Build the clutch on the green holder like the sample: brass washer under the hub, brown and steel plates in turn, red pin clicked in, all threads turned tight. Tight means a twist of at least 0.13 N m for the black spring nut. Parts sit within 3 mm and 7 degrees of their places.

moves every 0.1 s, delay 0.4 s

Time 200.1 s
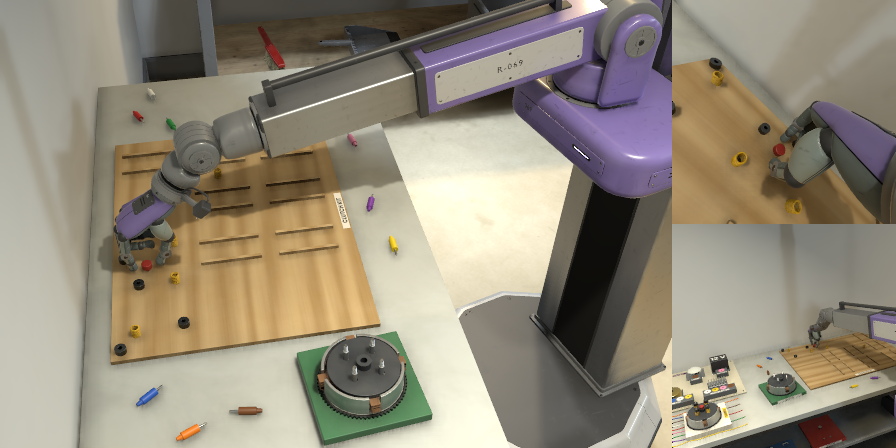C542 R421739493500600500405500469012t515526621i515570622m507536587r492531578l482532571e470685513

hold
Rt500503500i500498500
Rt500503501i500495500
Ri500493499
Rt500503500i500495499
Rt500505500i500497500
Rt500505500i500501500
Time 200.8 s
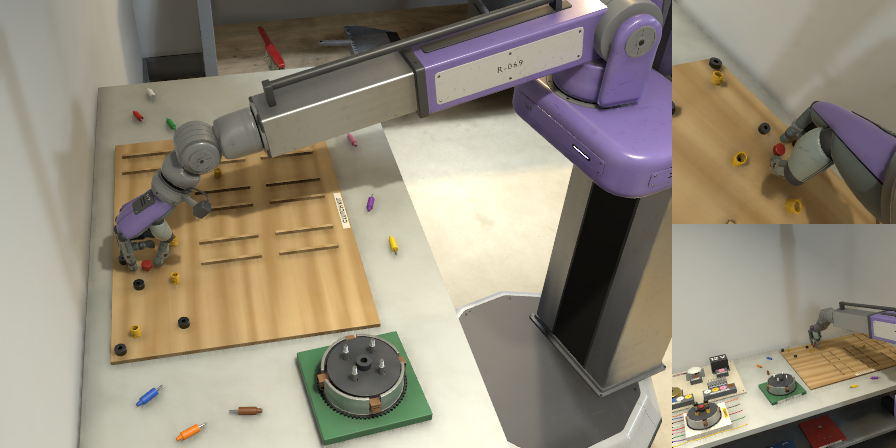C542 R421739493500600500405500469009t515530621i515570623m507536587r492531578l482532571e470685513

hold
Rt500501499i500501500
Rt501512495i502486497m500500498r500500498l501500498
Rt503525488i505472491m500498496r500499496l502499496
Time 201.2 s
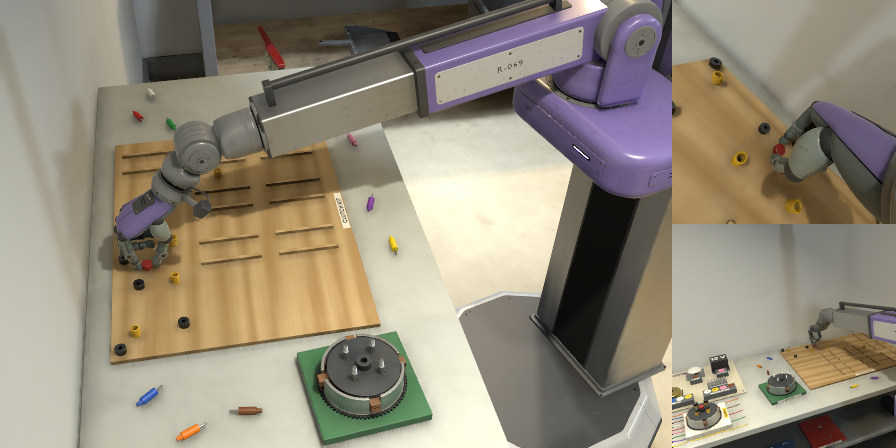C542 R421739493500600500405500469002t515533622i516564622m507536587r492531578l482532571e470685513

Rt505532482i507464485m500498496r500499496
Rm500498496r500499496l502499496
Rt505533481i507465484m500498496r500499496l501499496
Ri507464484m500498496r500499496l501499496
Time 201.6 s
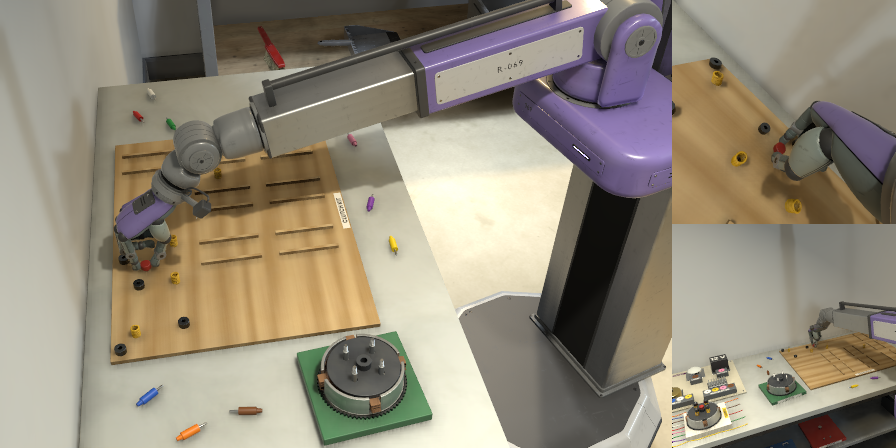C542 R421739493500600500405500469000t515536622i515565623m507536586r492531578l482532570e470685513

Rm500499496r500499496l501500496
Rm500499496r500499496l501500497
Rm500499496r500499496l501500497
R501497500m500499496r500499496
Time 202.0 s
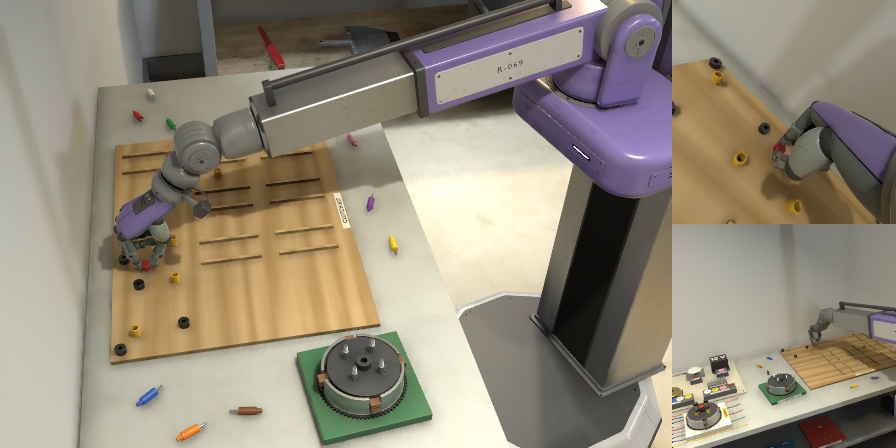C542 R421739493500600500405500469000t515538621i516563622m507534582r492530574l483531565e470685513

R501494500m500499496r500499496l500500498
R501488501
R501482501m500500497r500500497l500501499
R502472500
R505462498
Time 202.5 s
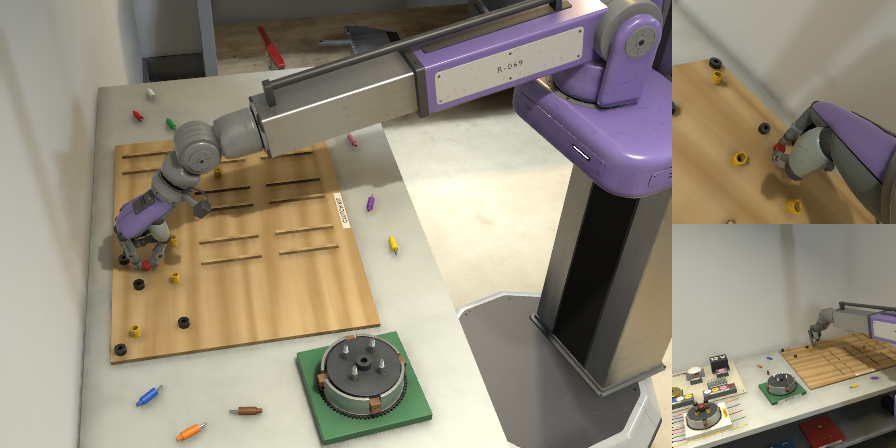C542 R421739493500600500405500469000t515538621i516563622m507532576r492528568l484530560e470685513

R513453492t505532482m500501498r499501498
R523450486500500499500
R536457477
R546469470
